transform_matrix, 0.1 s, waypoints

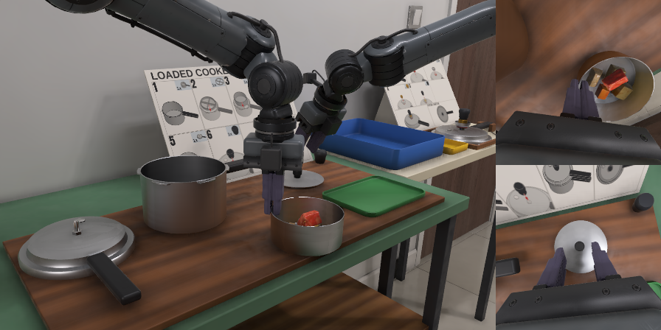R 386 -200 898, 50 -1 -87, -2 -100 0, 44. L 224 36 872, 0 0 -100, -76 -66 0, 4. Base. Camera -297 503 1172, 75 -59 -31, -62 -79 1
right matrix: 0.868 -0.025 0.496 0.386 -0.020 -1.000 -0.014 -0.200 0.496 0.002 -0.868 0.898; gripper: 0.044
left matrix: 0.655 -0.755 -0.003 0.224 -0.755 -0.655 0.000 0.036 -0.002 0.002 -1.000 0.872; gripper: 0.004
base: 0.000 0.000 0.000

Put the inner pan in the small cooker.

right matrix: 0.868 -0.016 0.496 0.385 -0.013 -1.000 -0.008 -0.199 0.496 0.001 -0.868 0.898
left matrix: 0.662 -0.750 0.008 0.230 -0.750 -0.662 -0.005 0.043 0.009 -0.002 -1.000 0.912; gripper: 0.000
